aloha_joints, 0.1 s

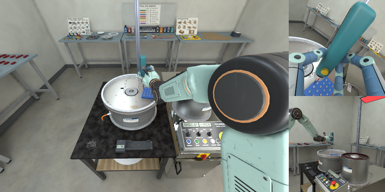R joints -15 20 108 -2 -41 89, 666 195 378, 95 29 -11, 29 -96 0, 23, tips 0 -33 146, 8 11 141, -8 11 142. Torso joints 233. Base. Head -1 43. Camera 58 209 737, 74 -1 -68, -2 -100 0
[-0.268, 0.345, 1.891, -0.043, -0.714, 1.554, 0.17, 0.000, -0.033, 0.146, 0.008, 0.011, 0.141, -0.008, 0.011, 0.142, 0.233, 0.000, 0.000, 0.000, -0.016, 0.743]

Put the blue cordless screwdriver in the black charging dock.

[-0.299, 0.334, 1.890, -0.051, -0.705, 1.548, 0.06, 0.000, 0.006, 0.125, 0.011, -0.014, 0.134, -0.009, -0.014, 0.134, 0.233, 0.000, 0.000, 0.000, -0.017, 0.742]
